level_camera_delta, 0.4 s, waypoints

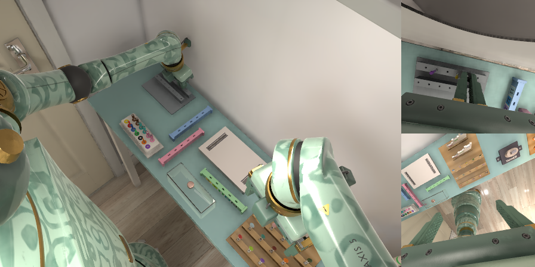R 127 565 156, 0 100 0, 48 0 -88, 110. L -56 888 713, 16 98 13, 68 -1 -74, 6. Base. Camera 932, 1 87 50, 100 -1 0

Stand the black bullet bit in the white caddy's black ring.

R500500500500500500500 L500500500500501500497 B500500500
